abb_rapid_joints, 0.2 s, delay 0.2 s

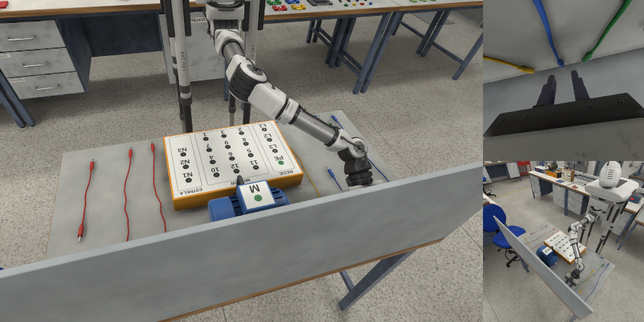R joints 9 94 -115 70 39 -50 -87, 1000 240 40, 84 2 -55, -1 100 1, 30. Torso joints 601. Base. Camera 1271 -270 746, -63 23 -74, 29 96 5
MoveAbsJ [9.4,93.7,-115.0,69.6,38.7,-50.1,-87.3], vmax, fine, tool0;
g_MoveTo 30.0;
Set_torso [601.1];
Set_base [0.0,0.0,0.0];

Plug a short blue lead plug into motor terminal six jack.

MoveAbsJ [7.6,91.5,-116.8,66.1,37.0,-48.6,-86.0], vmax, fine, tool0;
g_MoveTo 24.0;
Set_torso [602.5];
